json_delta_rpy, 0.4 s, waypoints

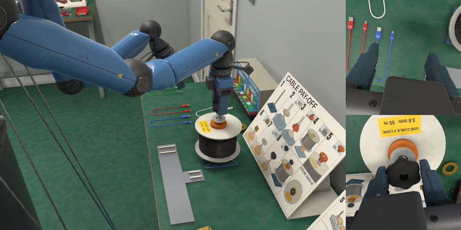R 596 96 1017, 0 0 -100, -10 99 0, 47. L 494 308 1019, 42 0 -91, 0 -100 0, 70. Base. Camera 325 -858 1630, 10 83 -54, 99 -14 -4

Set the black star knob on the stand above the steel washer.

{"right": {"position": {"x": -0.6, "y": 0.5, "z": -4.1}, "grip": 0.31}, "left": {"position": {"x": 0.0, "y": 0.1, "z": 0.0}}, "base": {"forward": -0.1, "left": 0.0, "turn_left": 0.0}}
